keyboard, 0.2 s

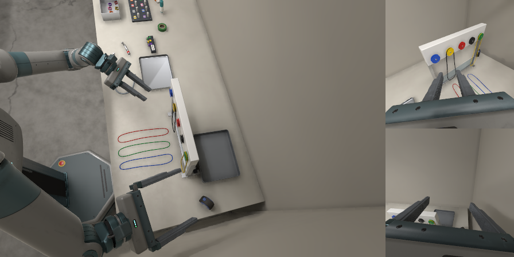R 43 611 47, 82 39 42, 35 25 -90, 128. L -116 843 499, 77 57 -29, -31 -6 -95, 42. Base. Camera 1949, 10 92 37, 99 -11 0

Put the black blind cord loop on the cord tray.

L> d30 f24 s12 i1 q4 l1 x4
